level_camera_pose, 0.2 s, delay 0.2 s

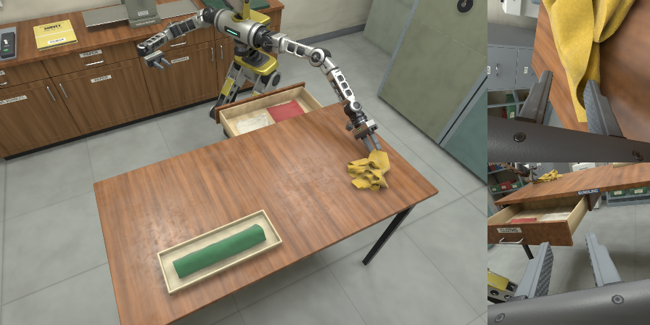R -431 954 1512, 74 9 -67, -67 0 -74, 37. L 590 997 932, 43 47 -77, -23 88 41, 36. Base. Camera 1845, 0 76 65, 100 -1 0
R392738628574509433433500426037 L648749483543547423477588541036 B500500500

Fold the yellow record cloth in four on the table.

L649750481543547423477588541036
